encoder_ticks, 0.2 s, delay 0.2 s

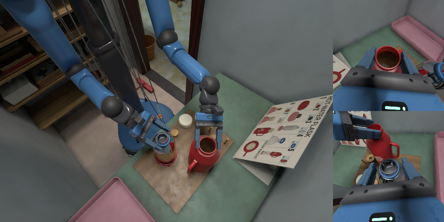R joints -4 -10 114 23 -54 153, 536 -119 266, 74 35 -57, 43 -90 -1, 72. L joints -11 18 79 37 -50 135, 671 -9 263, 61 -59 -53, -70 -71 0, 67. Torso joints 830. Base. Camera 741 -228 867, -41 29 -86, 65 75 -6
2008,1937,3346,2304,1437,3794,72,1918,2247,2951,2470,1481,3584,67,830,0,0,2048

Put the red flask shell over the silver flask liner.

2028,1905,3432,2339,1377,3763,72,1918,2259,3020,2452,1402,3623,58,831,0,0,2048
